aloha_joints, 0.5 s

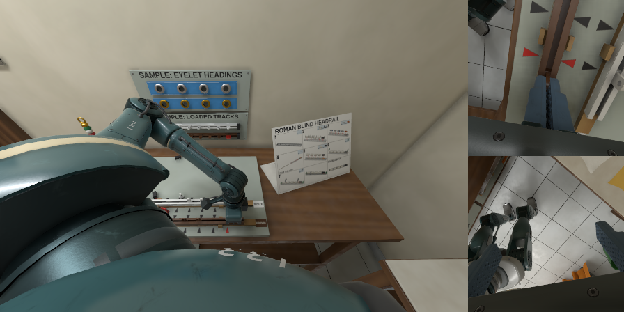R joints 168 73 -124 120 -50 115 -131, 267 -329 491, 0 0 -100, 0 -100 0, 110. L joints 77 58 -117 128 59 -67 30, 291 224 66, 0 2 -100, 75 66 1, 3. Torso joints 481. Base. Head 40 43. Camera 93 53 615, 56 47 -68, 64 -77 0
[1.337, 1.009, -2.039, 2.236, 1.023, -1.170, 0.522, 0.03, 2.938, 1.269, -2.171, 2.091, -0.878, 2.015, -2.279, 1.00, 0.481, 0.000, 0.000, 0.000, 0.697, 0.749]

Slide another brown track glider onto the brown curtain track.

[1.337, 1.267, -2.137, 2.358, 0.893, -1.109, 0.428, 0.00, 2.937, 1.270, -2.172, 2.091, -0.879, 2.015, -2.280, 1.00, 0.482, 0.000, 0.000, 0.000, 0.695, 0.748]
